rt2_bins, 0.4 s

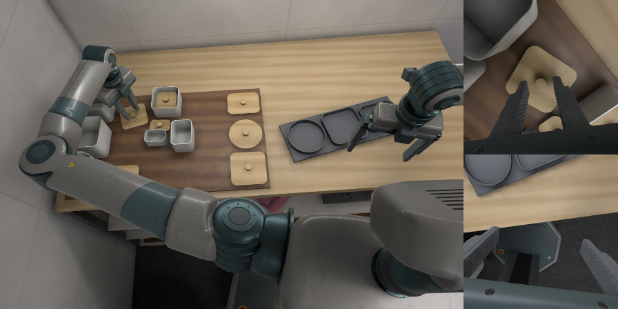R 382 -59 224, 0 0 -100, 0 -100 0, 128. L 469 721 45, 0 0 -100, 95 -32 0, 39. Base. Camera -28 209 922, 42 13 -90, 22 -97 -4

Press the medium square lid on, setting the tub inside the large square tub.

0 128 128 128 128 128 128 0 128 128 118 128 128 128 178 128 128 128
